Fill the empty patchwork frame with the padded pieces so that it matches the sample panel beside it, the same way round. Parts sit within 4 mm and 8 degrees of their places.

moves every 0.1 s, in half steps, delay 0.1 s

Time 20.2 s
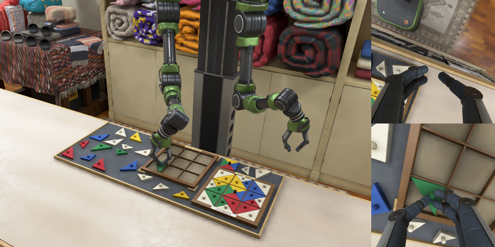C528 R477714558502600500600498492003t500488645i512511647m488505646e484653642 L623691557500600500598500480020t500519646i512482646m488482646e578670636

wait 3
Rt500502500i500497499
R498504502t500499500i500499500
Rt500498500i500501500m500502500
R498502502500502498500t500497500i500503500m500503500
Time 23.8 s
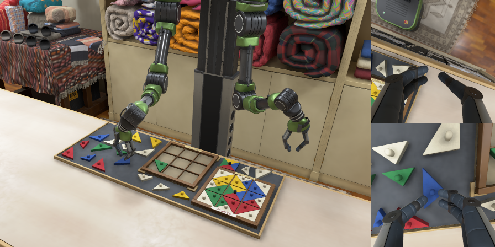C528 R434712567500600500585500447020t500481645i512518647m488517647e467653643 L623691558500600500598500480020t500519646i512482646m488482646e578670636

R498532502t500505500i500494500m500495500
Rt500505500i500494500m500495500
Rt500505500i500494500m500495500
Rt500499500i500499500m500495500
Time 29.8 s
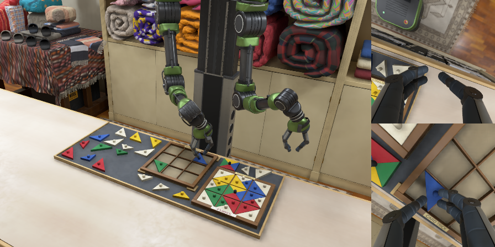C528 R523709573497600498407497464021t500479646i512519647m488515646e488658652 L623691557500600500598500480020t500519646i512482646m488482646e578670636

R618486477m500502500
R626502477502502498500
R624516477
R602528482500502496500
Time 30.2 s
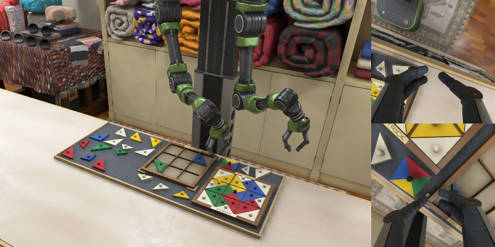C528 R543707568498600500406498465020t500481646i512518646m488518646e496653645 L623691558500600500598500480020t500519646i512482646m488482646e578670636

R576534486500502496500
R542528495
hold
R504506502
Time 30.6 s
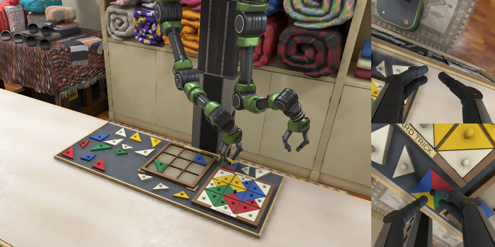C528 R555712566499600501406499466020t500481646i512518646m488518646e504645638 L623691558500600500598500480020t500519646i512482646m488482646e578670636

hold
hold
hold
R496514504t500506500i500495500m500495500
R492526506
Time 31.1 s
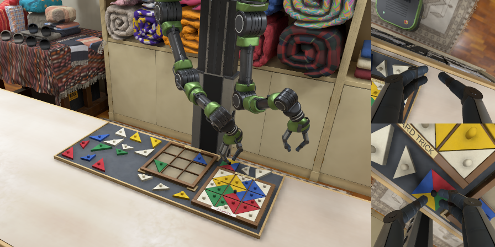C528 R556713566499600500406499466020t500481646i512518646m488518646e504645638 L623691558500600500598500480020t500519646i512482646m488482646e578670636

R492526508t500506500i500495500m500495500
Rt500506500i500495500m500495500
Rt500506500i500495500m500495500
Rt500501500i500499500m500495500
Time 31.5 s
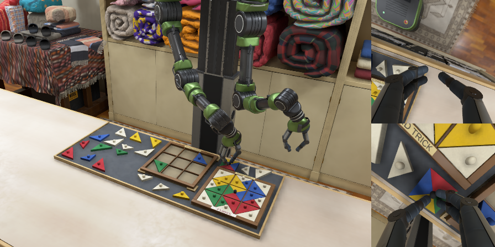C528 R555716566500600500406500466008t500488646i512513647m488512647e504645638 L623691558500600500598500480020t500519646i512482646m488482646e578670636

R498504502m500495500
Rt500499499i500500499m500495500
Rt500505498i500496498m500499499
R498500502t500507497i500494498m500499498
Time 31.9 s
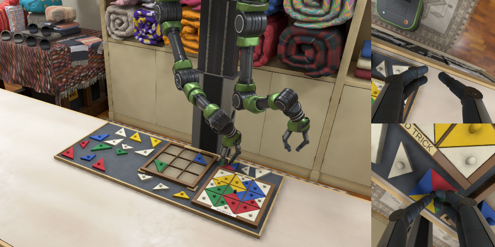C528 R555716566500600500406500466005t500488646i512513647m488507647e504645638 L623691558500600500598500480020t500519646i512482646m488482646e578670636

R492480504498502502500t500507498i500495499
R482458504496502506500i500494499
R454442503494504508500i500493498
R422442504494504512500t500504499
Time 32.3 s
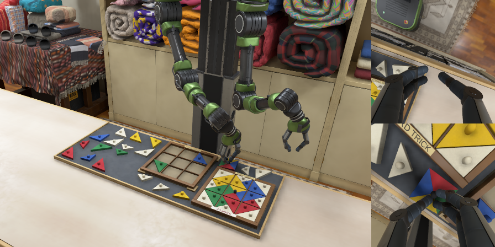C528 R554713566499600499406498466002t500491645i512514647m488505645e503647640 L623691557500600500598500480020t500519646i512482646m488482646e578670636

R384452505494508512500
R356464505494508514500
R340480506494510514500
R336492506494508514500
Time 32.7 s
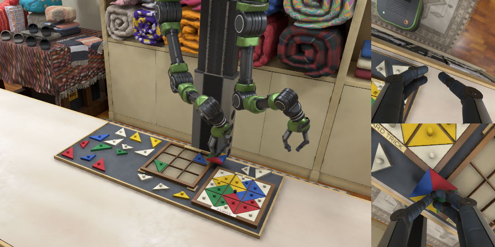C528 R537704567492600496405491470002t500491645i512514647m488505645e496653645 L623691558500600500598500480020t500519646i512482646m488482646e578670636

R342506506494508514500
R354518505496508514500
R384528505496506514500
R416534504496506512500
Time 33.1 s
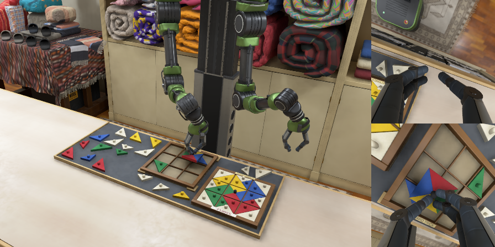C528 R510704567484598493405483475002t500491645i512514647m488505645e486658651 L623691558500600500598500480020t500519646i512482646m488482646e578670636

R454528503
hold
hold
R498502504500500502500
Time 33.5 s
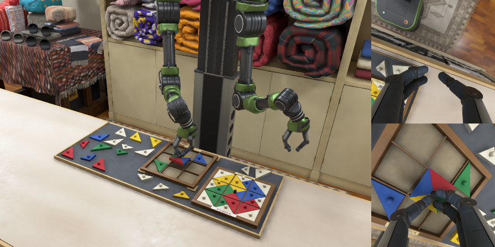C528 R499708567479597492405478478002t500491645i512514647m488505645e483659653 L623691558500600500598500480020t500519646i512482646m488482646e578670636

hold
hold
R502510502
R504518502500500502500
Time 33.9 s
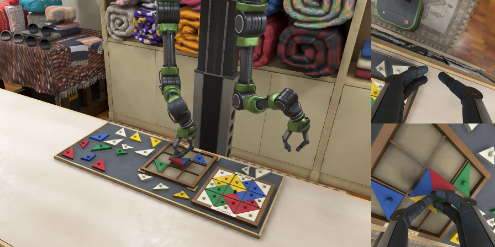C528 R499708567478597492405477478002t500491645i512514647m488505645e483660653 L623691558500600500598500480020t500519646i512482646m488482646e578670636

R508520504
R512514506502498500500
R508512506504500492500
R502514504506500484500
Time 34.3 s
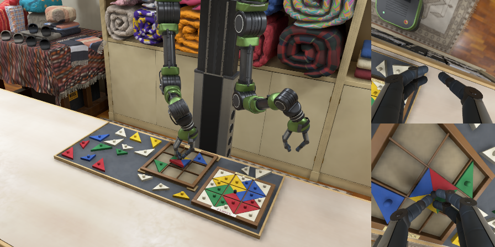C528 R500711567477597493406476477002t500491645i512514647m488505645e484659653 L623691558500600500598500480020t500519646i512482646m488482646e578670636

R492518500507500476500
R488518498507500474500t500501500i500493498m500501501
R490514498506500480500i500493497
Ri500493497
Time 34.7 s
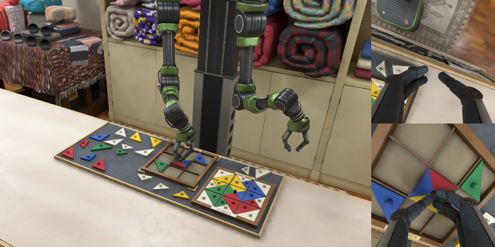C528 R500714567489599497403488477002t500491646i512514648m488506645e482659651 L623691558500600500598500480020t500519646i512482646m488482646e578670636

R498504502500500496500t500502499
hold
hold
R498504502i500495498
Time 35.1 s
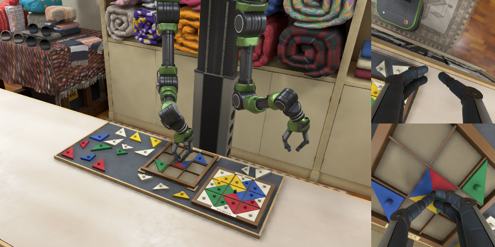C528 R499714567494600498403493477002t500491645i512513647m488507646e480658651 L623691558500600500598500480020t500519646i512482646m488482646e578670636

R498506502t500501500i500498500
Rt500499500i500501500m500501500
R498504504t500497500i500502500m500503500
R496488506500506500500t500496500i500503499m500504500
R490470514500514498500t500495500i500504499m500505500
R473456539500524498500t500492501i500506500m500508501
R454456569500530498500t500494500i500502500m500507501
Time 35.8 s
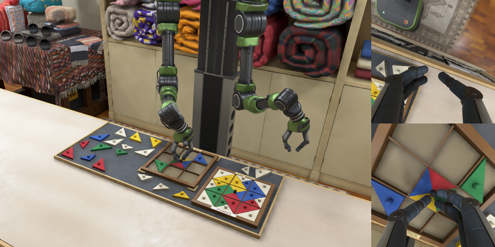C528 R499712568494600498402494479009t500487645i512516647m488510646e480659652 L623691557500600500598500480020t500519646i512482646m488482646e578670636

R430466604502536496500
R415478624502540496500m500503500
R405492636502542496500i500499500
R405504636502542496500
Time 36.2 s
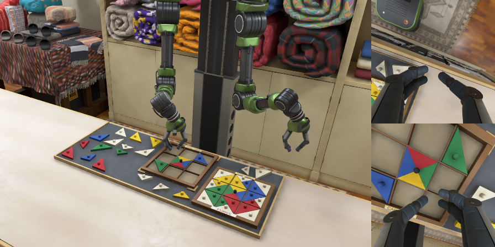C528 R489706582496600499400496499020t500481645i512519647m488517647e477666667 L623691558500600500598500480020t500519646i512482646m488482646e578670636

R409516632500540496500
R417524620500538496500
R434534598500532498500
R452538571500526498500
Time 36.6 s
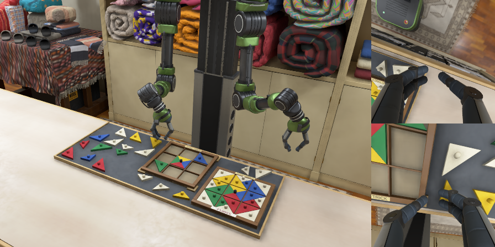C528 R473707604499600500403499523020t500481645i512518647m488518646e476670690 L623690558500600500598500480020t500519646i512482646m488482646e578670636

R473532541
hold
hold
hold
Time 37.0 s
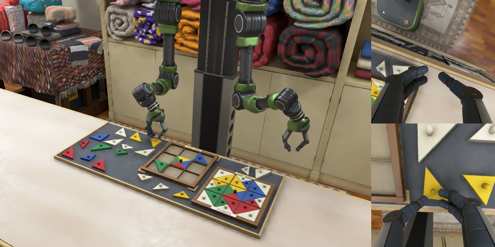C528 R467712613500600500406500534020t500481645i512518647m488518646e479670700 L623690558500600500598500480020t500519646i512482646m488482646e578670636

hold
hold
R500514502t500505500i500495500m500495500
R500528500
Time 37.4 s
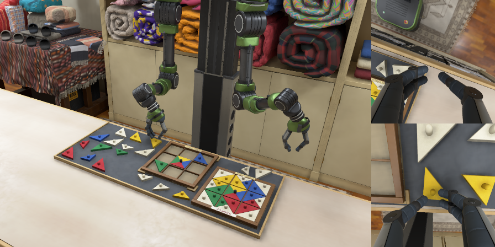C528 R467712613500600500406500534020t500481645i512518647m488518646e479670700 L623690558500600500598500480020t500519646i512482646m488482646e578670636

R502528500t500505500i500495500
Rt500505500i500495500m500495500
R500506502t500505500i500495500m500495500
Rt500505500i500499500m500495500
